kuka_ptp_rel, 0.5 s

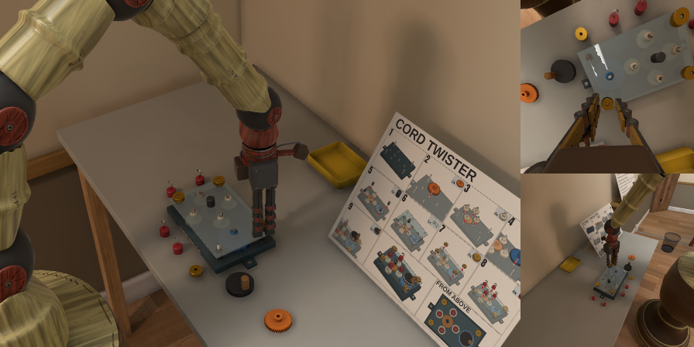R joints -16 16 37 94 0 32 -148, 544 146 69, 1 1 -100, 28 96 1, 32. Torso joints 247. Base. Camera 42 -740 1034, 38 67 -64, 87 -50 -1

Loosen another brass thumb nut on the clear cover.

PTP_REL {A1 0.12, A2 0.01, A3 0.00, A4 0.02, A5 0.38, A6 0.05, A7 56.75}
